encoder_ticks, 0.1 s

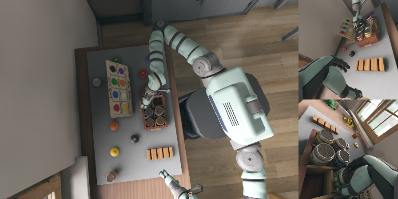R joints 44 78 -24 142 88 -82 62, 429 -196 84, 1 0 -100, 84 54 0, 43, tips 13 11 104, 18 67 105, 4 67 105. L joints 84 91 -56 123 124 -64 10, 474 200 164, 0 0 -100, -50 86 0, 59, tips 12 -3 104, 18 -75 105, 3 -75 105. Torso joints 140. Base. Camera 469 -70 1105, -5 -13 -99, -93 38 0
2552,2940,1776,3660,3046,1114,2754,43,13,11,104,18,67,105,4,67,105,3008,3083,1405,3446,3464,1321,2162,59,12,-3,104,18,-75,105,3,-75,105,140,0,0,2048

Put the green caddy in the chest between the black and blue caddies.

2551,2939,1776,3659,3045,1115,2752,28,13,24,102,18,59,104,4,62,104,3021,3053,1399,3414,3454,1306,2180,60,12,-2,104,18,-75,105,3,-75,105,140,0,0,2048
